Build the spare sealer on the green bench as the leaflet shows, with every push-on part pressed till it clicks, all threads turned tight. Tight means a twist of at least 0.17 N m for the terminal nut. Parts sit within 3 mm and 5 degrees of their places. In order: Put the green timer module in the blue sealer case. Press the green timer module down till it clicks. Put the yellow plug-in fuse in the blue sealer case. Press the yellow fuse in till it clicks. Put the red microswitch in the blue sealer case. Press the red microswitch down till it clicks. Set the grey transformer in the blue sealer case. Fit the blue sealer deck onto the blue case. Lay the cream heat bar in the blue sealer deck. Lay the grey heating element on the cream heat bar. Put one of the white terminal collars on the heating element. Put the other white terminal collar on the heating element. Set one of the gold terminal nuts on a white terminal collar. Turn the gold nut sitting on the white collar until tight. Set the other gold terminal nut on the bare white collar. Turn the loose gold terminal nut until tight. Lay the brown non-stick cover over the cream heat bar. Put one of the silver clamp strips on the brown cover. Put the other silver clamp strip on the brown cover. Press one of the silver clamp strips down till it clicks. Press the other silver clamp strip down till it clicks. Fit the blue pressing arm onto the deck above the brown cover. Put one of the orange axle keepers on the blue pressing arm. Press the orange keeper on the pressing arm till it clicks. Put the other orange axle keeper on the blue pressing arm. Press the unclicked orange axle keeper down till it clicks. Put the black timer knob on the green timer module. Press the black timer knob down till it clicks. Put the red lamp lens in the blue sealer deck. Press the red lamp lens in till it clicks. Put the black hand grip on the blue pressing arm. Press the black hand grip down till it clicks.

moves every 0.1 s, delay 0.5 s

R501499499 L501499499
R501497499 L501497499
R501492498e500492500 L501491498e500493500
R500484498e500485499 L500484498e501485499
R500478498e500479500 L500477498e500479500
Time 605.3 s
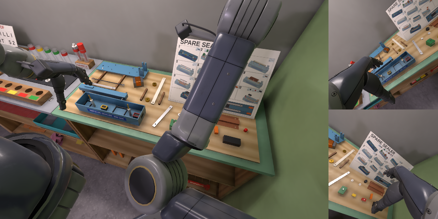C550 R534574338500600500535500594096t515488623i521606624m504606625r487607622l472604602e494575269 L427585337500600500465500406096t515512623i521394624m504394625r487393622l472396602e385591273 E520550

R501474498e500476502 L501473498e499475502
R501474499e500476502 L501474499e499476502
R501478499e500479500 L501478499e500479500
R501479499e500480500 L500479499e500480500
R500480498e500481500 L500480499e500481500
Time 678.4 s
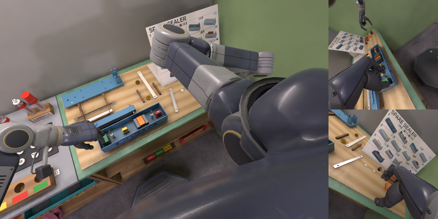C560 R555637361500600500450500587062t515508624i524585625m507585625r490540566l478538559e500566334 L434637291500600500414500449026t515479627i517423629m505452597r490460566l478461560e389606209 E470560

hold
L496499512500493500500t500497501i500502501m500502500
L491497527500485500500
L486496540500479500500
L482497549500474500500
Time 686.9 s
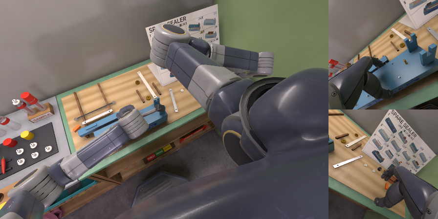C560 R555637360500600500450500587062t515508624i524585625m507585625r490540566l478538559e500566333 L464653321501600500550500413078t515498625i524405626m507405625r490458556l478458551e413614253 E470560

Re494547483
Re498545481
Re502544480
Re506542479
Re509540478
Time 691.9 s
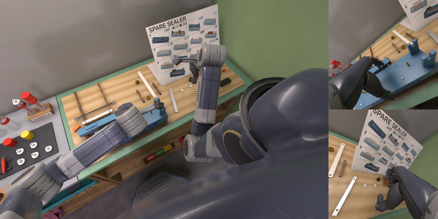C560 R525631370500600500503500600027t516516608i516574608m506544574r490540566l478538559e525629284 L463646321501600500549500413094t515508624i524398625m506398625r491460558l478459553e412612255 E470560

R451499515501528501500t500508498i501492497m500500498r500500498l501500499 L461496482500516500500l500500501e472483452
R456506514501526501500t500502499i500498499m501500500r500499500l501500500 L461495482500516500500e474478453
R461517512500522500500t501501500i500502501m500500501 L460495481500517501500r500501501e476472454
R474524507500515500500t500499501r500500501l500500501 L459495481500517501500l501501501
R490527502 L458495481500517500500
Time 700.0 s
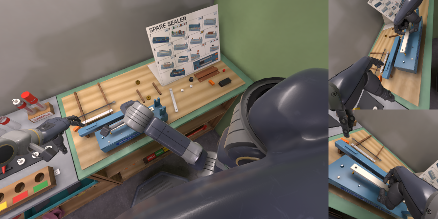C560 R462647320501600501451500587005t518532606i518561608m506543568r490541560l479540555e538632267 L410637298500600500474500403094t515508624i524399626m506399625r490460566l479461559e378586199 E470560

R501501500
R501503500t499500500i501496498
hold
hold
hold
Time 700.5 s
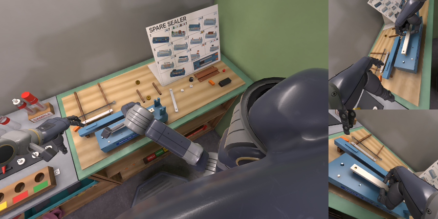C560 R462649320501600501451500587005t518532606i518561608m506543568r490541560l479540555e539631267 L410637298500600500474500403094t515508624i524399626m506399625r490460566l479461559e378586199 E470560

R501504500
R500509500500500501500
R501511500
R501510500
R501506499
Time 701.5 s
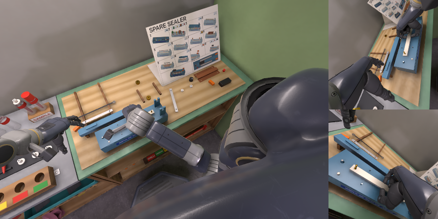C560 R462654320500600501451499587006t517531607i518561607m506543568r490541560l479540555e542631266 L410637298500600500474500403094t515508624i524399626m506399625r490460566l479461559e378586199 E470560

Lt500501499i496498499m498528494
Lt500503499i493497499m499551473
Lt500504499i493497499m500549457
Lm503529460
Lm502507476
Lm500502490
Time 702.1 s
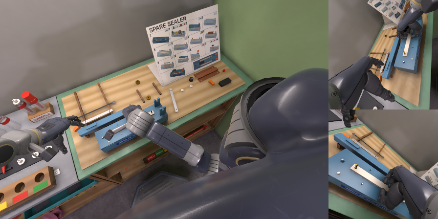C560 R462655320500600501451499587005t517532606i518561608m506543568r490541560l479540555e542631266 L410637298500600500474500403093t515508624i523398625m506402625r490460566l479461559e378586199 E470560

Lm500501495
Lm500501497
hold
hold
Rt500501500i500498499 L501498512500494500500t500493501i499514502
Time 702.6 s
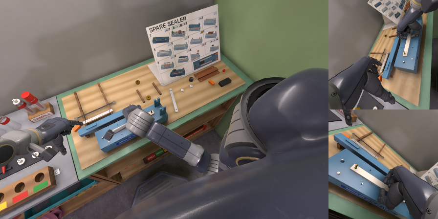C560 R462655320500600501451499587005t517532606i518561608m506543568r490541560l479540555e542631266 L410637298500600500474500403072t515512623i516395624m506455578r490460566l479461559e378586199 E470560

Rt500501500i500499500 L501496526500487500500t500489501i499518502
Rt500499500i500501500 L502495539500481500500t500488501i500516501
R501497500t500497500i500503500 L502496548500476500500t500487500i500512500e500509554
R502487500t500495501i500504500 L501501551500474501500t500488500i500511500
R503477503t500495500i500505500m500500501r500500501l500500501 L501507550500474501500t500487500i500512500
R509470513t500497500i499504500m500500504r500500502l500500502 L501518544500477500500t500488500i500512500
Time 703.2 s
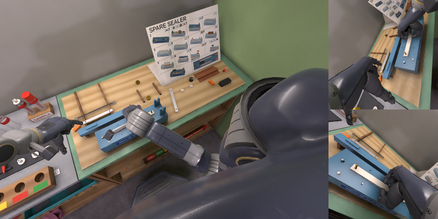C560 R462655320500600501451499587005t517532607i518561608m506543568r490541560l479540555e542631266 L410637300500600500477500403069t515511623i515397624m506456575r490460566l479461559e378587201 E470560

R515468523499500500500t500499499m500500505r500501503l500500503 L501528537501481501500t500489500i500512500
R516472524m500500505r499500503l500500502 L501534531501484501500t500490500i500512500e519512532
R512479519l500500502 L501535526501487501500t500491500i500511500e519510527
R507488510r500500502 L500530519501490501500t500490500i500506500e517509521
Rr500500502 L500522513500492501500t500490500i500504500
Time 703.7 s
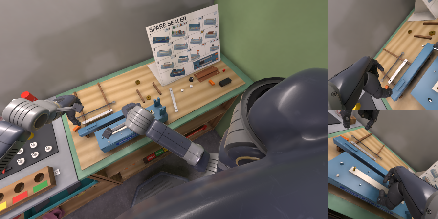C560 R462649321500600501451499587012t517527607i518565608m506543568r490541560l479540555e540631266 L410637325501600499520499402037t515491624i515421626m506456575r490460566l479461559e380593229 E470560

Rl500499501 L500512506t500498499i501505499
Rr500499501 L500503501501499500500t501490497i502513496m500500498r500500498l500500499
Rr500499501 L500500499t500498500i500501500m500500499r501500500l501500500
Lt501490498i501508497m500500498r500500499l500500499
Lt501484495i502513494m500500497r500500497l500500498
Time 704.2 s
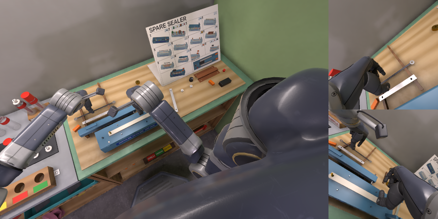C560 R468637331500600500451500587014t517526606i517568608m506543574r490541564l478540558e532631270 L411654341500600500547500412014t515476624i515437626m506456575r490460566l479461559e390599245 E470560

Lt500502501i500497501m500500501r500500501l500500501
Lt499505502i498490503
R500500499 L500499500r500500502
hold
hold
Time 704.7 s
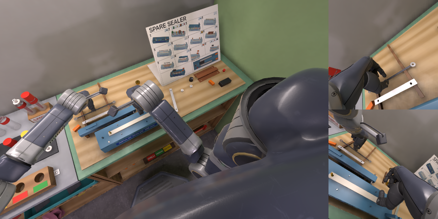C560 R469637331500600500451500587014t517526606i517568608m506543574r490540566l478539559e532631270 L410657343500600500550500414001t516467623i516444624m506456573r490460565l479461559e392600247 E470560

hold
L500507500
L501514501500501500500
L501514500
L501509499
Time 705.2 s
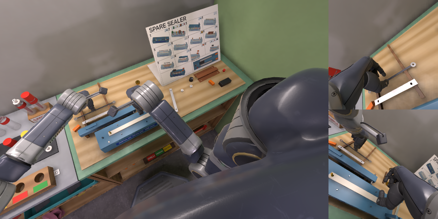C560 R468637331500600500451500587014t517526606i517568608m506543574r490540566l478539559e532631270 L410657343500600500550500413003t515467624i516440625m506456574r490460566l479461560e392600247 E470560

L501504499
hold
hold
Lt500497500i500503500
Lt500496500
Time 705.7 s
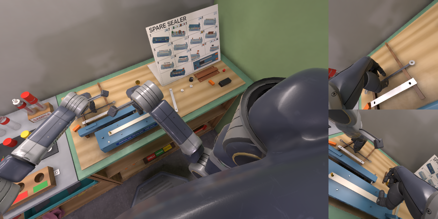C560 R468637331500600500451500587014t517526606i517568608m506543574r490540566l478539559e532631270 L410663344500600500549500413004t515467624i516440625m506456574r490460566l479461560e394602247 E470560

Lt500496500i500504500
Lt500496500i500504500
Lt500496500i500504500
Li501504500
Lt500499499i500502499
Lt501496498i501505498m500500498r500500498l500500498
L500500501m500500497r500500497
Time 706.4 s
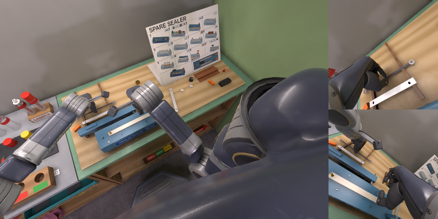C560 R468637331500600500451500587014t517526606i517568608m506543574r490540566l478539559e532631270 L410663344500600500549500413000t515464624i516443625m506456574r490460566l479461560e394602247 E470560

L496500508t501495499m500500497l501500497
L491500515t500495499m500500497r500500497l501500497
L489500518m500500497e503490516
R500500500 L490500516m500500497r500499498l500499498e503490516
L494500510t500496499m500500497r500499498
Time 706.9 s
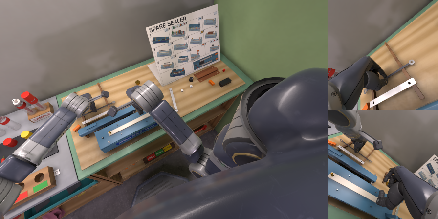C560 R468637331500600500451500587014t517526606i517568608m506543574r490540566l478539559e532631270 L410663344500600500549500413000t515462624i516446625m506456574r490460566l479461560e394602247 E470560

hold
hold
hold
Lt500498500i500502500
Lt500501500i500499500
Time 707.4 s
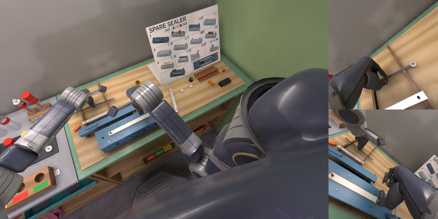C560 R468637331500600500451500587014t517526606i517568608m506543574r490540566l478539559e532631270 L406663351500600500549500413000t515461624i517447625m506456569r490460562l479461555e395599253 E470560

Lt500502500i500498500
Lt500503500i500497500
Lt500504500i499496500
L501499499
Lm500500501r500500501l500500501
Lt500502500i500497500m500500502r500500502l500500502
Lm500499504
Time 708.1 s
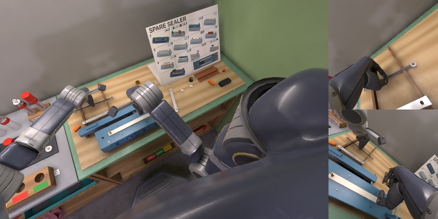C560 R468637331500600500451500587014t517526606i517568608m506543574r490540566l478539559e532631270 L405663352500600500549500413000t515462624i517445625m506456567r490459560l479460555e395598254 E470560

Lr500500502l500500502
L500495499m500500502r500500502l500500502
L500487499m500500502
L501485499i499499500r500500502
L501490499m500500502r500500502l500500501
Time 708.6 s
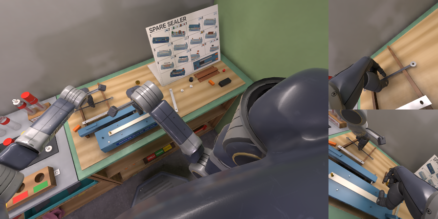C560 R468637331500600500451500587014t517526606i517568608m506543574r490540566l478539559e532631270 L406663352500600500549500413002t515466624i516441625m506456569r490459562l479460556e396598254 E470560

hold
L500498500l500501501
Lm500501501l501501501
hold
hold
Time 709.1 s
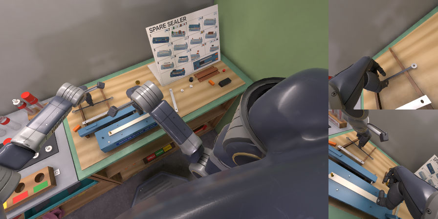C560 R468637331500600500451500587014t517526606i517568608m506543574r490540566l478539559e532631270 L406659352500600500549500413004t515467624i516439625m506456572r490459564l478460558e395597254 E470560

Lt501502501i500498501
Lt500511503i499487503
Lt500527502i499471502
Lt500538499i500462498
Lt500535496i500468496
Li501482496
hold
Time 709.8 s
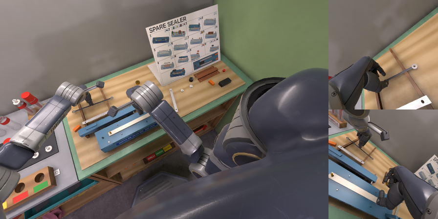C560 R468637331500600500451500587014t517526606i517568608m506543574r490540566l478539559e532631270 L405658352500600500549500413004t515467624i515439625m506457574r491459566l479461560e394597254 E470560

hold
hold
hold
hold
R513498509500501500500 L500506499500504500500t500489502i499512502
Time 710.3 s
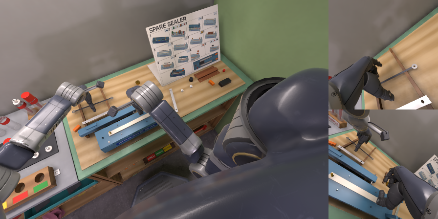C560 R468637331500600500451500587014t517526606i517568608m506543574r490540566l478539559e532631270 L406659352500600500549500413067t515509624i515396624m506457574r491459566l479461560e394597254 E470560

R525497520 L499512499500508500500t501484500i500518497
R534496528 L499509499500506500500t501484498i500516496
R539496532 Lt500488492i500513487
R541497533 Lt500488485i501512485
R541498533500501500500 Lt500490485i501511488
R540498533 Lt501488490i501510495
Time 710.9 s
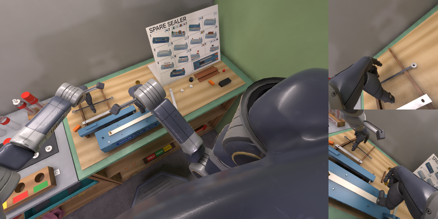C560 R472637334500600500452500588014t517526606i517568608m506543574r490540566l478539559e532631270 L405661352500600500546500411063t515507624i515401625m506457574r491459566l479461560e394597254 E470560

R540498533e485498518 Lt501488495i501510499
R540500533 Li501511500
R539501532 Lt502491500i501505500
R538503531501501500500 Lt501494500i500504500
R535505529 Lt500498501i500501500
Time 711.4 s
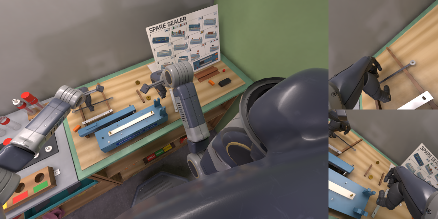C560 R493636351500600499453500588014t517526606i517568608m506543574r490540566l478539559e530631272 L405662352500600500542500409030t516485609i516425608m506457574r491459566l479461560e394598253 E470560

R530508524 Lt499505499i501504499m500500499r500500499l500500499
R522509517 Lt500502500i500501500m500500501r499500500l499500500
R512506508500501499500 Lt500500499i500501499m500500501l499500500
R504502502 L500499498t500496499i500502499m500500498r500500499l500500499
Lt500497500i500499500m500499500r500500501l501500500
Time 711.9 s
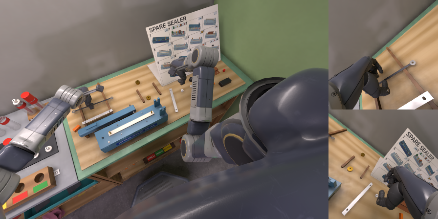C560 R514636369499600500453500588014t517526606i517568608m506543574r490540566l478539559e524629284 L405662352500600500543500409010t518471607i517435608m506457574r491459566l479461560e394598252 E470560

Lt500499500i500502500m500500499r500500499l501500499
Lt501498501i500499501m500500502r500500501l500500501
Lm500500501
R499499499 Lt500499500
Li500499500
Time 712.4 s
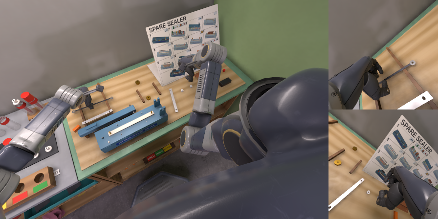C560 R522640376500600500454500589014t517526606i517568608m506543574r490540566l478539559e524627290 L405662352500600500543500409009t517472606i518438607m506457573r490459565l478461559e394598252 E470560

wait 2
L500507499
L500514499
R500499499 L501514499
L500510499
L500505499
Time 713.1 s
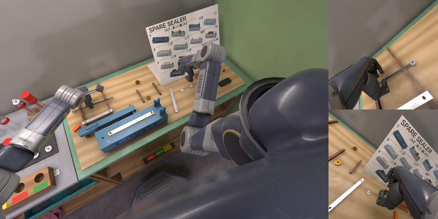C560 R522640376500600500454500589014t517526606i517568608m506543574r490540566l478539559e524627290 L405662352500600500543500409008t517470606i518436608m506457574r490460566l478461560e394598252 E470560

Le499497503
L501499499
hold
Lt500496500i500504500
Lt500495500i500505500
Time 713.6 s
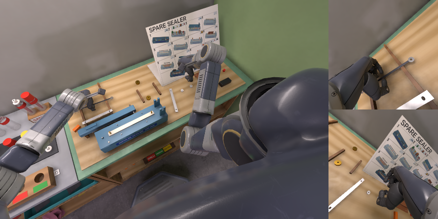C560 R522640376500600500454500589014t517526606i517568608m506543574r490540566l478539559e524627290 L405667352500600500543500409008t517470606i518436608m506456574r490460566l478461560e396600252 E470560

Li500505500
Li501505500
Li501505500
Lt500499500i501505500
Lt500498500i500505500
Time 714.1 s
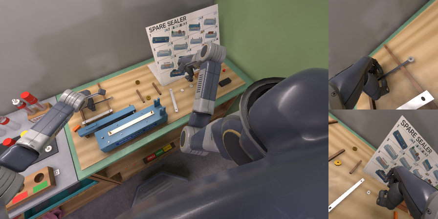C560 R522639376500600500454500589014t517526606i517568608m506543574r490540566l478539559e524627290 L405668352500600500543500410008t517469606i518437608m506456574r490460566l478461560e395599253 E470560

Lt500497500i500504500
Lt500501499i500501499
Lt501498498i501504497m500500499r500500499l501500499
Lt501494496i502507495m500500497r500500497l501500497
Lt501493496
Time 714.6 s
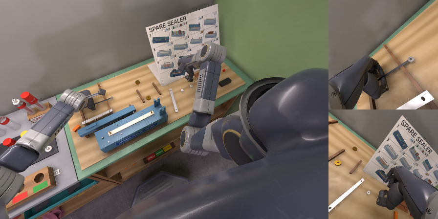C560 R522639376500600500454500589014t517526606i517568608m506543574r490540566l478539559e524627290 L405668352500600500543500409000t517465606i519445608m507456574r490460566l478461560e395599253 E470560

L500498499t500497499i500502499m500500497r500500497
L501490499t500498499m500500497r500500497l500500498
L502479498m500500497l500499498
L511470493r500499498
L521464487
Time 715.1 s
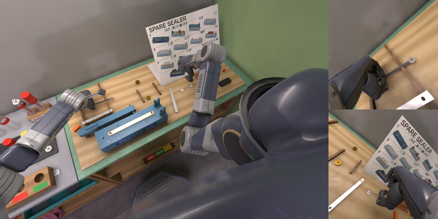C560 R522639376500600500454500589014t517526606i517568608m506543574r490540566l478539559e524627290 L405668352500600500543500409000t518464605i520448607m507456573r490460565l479461559e395599253 E470560

L528462483500499501500e493493497
L532464480e495493500
L538471477499498500500e499497502
L542477475e503501504
L544485474500498500500e507504506
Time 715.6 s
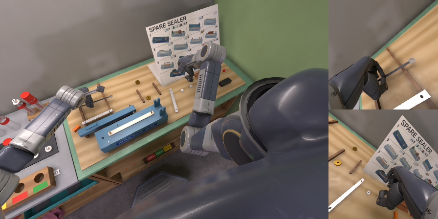C560 R522639376500600500454500589014t517526606i517568608m506543574r490540566l478539559e524627290 L407660350500600500543500410000t517463605i519448607m507456569r490459561l479460555e393598251 E470560

L546492473500498500500e511506509
L547497473499498500500e514508511
L546500473499498500500e517509512
L544505474e519510511
L540509476500498500500e520511510
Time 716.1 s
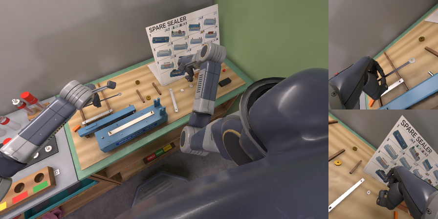C560 R522639376500600500454500589014t517526606i517568608m506543574r490540566l478539559e524627290 L425642340500600500545500411000t517463605i519448607m507456568r490459560l479460555e392596251 E470560

L532513480
L524514486
L512509492
hold
L500499499
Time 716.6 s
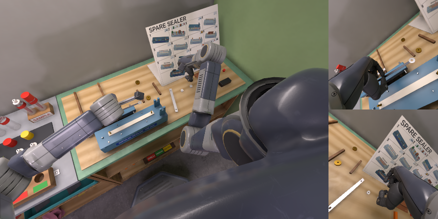C560 R522640376500600500454500589014t517526606i517568608m506543574r490540566l478539559e523627290 L450641325500600500548500412000t517463605i519448607m507456568r490459560l479460555e399601256 E470560

L500499499
hold
L500501500500498500500
L500503501500496500500
L499506500
